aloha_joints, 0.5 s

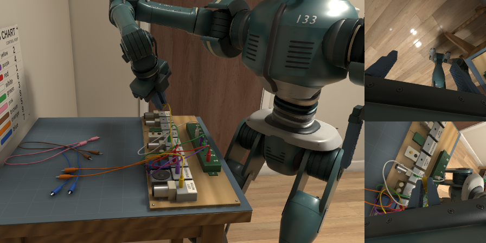R joints 103 49 -112 115 -62 100 -36, 299 -233 163, -53 -16 -83, -83 -9 55, 10. L joints 100 74 -87 117 -82 100 -137, 379 334 227, 0 0 -100, 0 -100 0, 110. Torso joints 388. Base. Camera 862 368 444, -68 -63 -37, -69 72 5
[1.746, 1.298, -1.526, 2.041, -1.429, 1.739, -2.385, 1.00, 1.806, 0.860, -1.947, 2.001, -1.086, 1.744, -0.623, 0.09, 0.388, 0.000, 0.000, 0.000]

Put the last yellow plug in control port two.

[1.742, 1.296, -1.519, 2.040, -1.429, 1.743, -2.384, 1.00, 1.596, 0.953, -1.760, 2.043, -0.994, 1.438, -1.325, 0.00, 0.387, 0.000, 0.000, 0.000]
